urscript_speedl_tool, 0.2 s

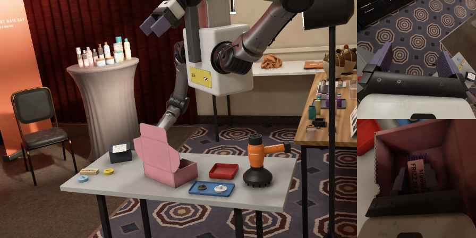R -116 772 1798, 56 57 -60, -73 0 -68, 33. L -91 78 1250, -75 57 -33, -40 0 92, 94. Base. Camera 830, -3 28 96, 99 11 0

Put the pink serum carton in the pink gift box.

speedl(in_tool([-0.030, -0.001, 0.024, 0.01, 0.01, 0.00]), a=5) # right
rq_move(132) # right
speedl(in_tool([0.000, 0.000, 0.000, 0.00, 0.00, 0.00]), a=5) # left
rq_move(0) # left
set_base([0.000, 0.000, 0.00])
